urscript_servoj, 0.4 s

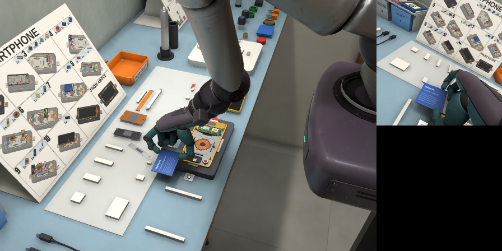R joints -13 66 -24 127 -30 -57 42, 430 6 43, 1 22 -97, 100 0 1, 28, tips 16 18 107, 16 77 108, 6 45 63, -10 42 56, -22 42 51. Torso joints 854. Camera 189 556 674, 25 -71 -66, -94 -34 1
servoj([-0.2346, 1.1462, -0.4149, 2.2153, -0.5216, -1.0018, 0.7382])
rq_move(180)
set_thumb([0.016, 0.018, 0.107])
set_index([0.016, 0.077, 0.108])
set_middle([0.006, 0.045, 0.063])
set_ring([-0.010, 0.042, 0.056])
set_little([-0.022, 0.042, 0.051])
set_torso([0.854])

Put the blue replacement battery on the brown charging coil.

servoj([0.0613, 1.2710, -0.5426, 2.1733, -0.8314, -1.2431, 0.7307])
rq_move(221)
set_thumb([0.016, 0.023, 0.105])
set_index([0.017, 0.070, 0.106])
set_middle([0.006, 0.044, 0.064])
